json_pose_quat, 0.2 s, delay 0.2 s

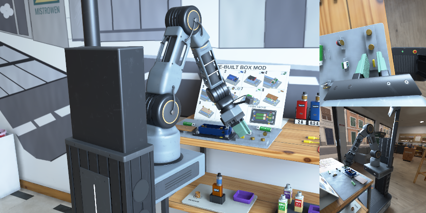R 411 -132 891, 10 -57 -82, -99 -17 0, 22. Base. Camera -756 -711 1281, 74 64 -21, 65 -76 -3
{"arm": {"position": [0.411, -0.132, 0.891], "rotation": [0.195, 0.728, -0.615, 0.232], "gripper": 0.022}, "base": [0.000, 0.000, 0.000]}

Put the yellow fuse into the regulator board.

{"arm": {"gripper": 0.000}}
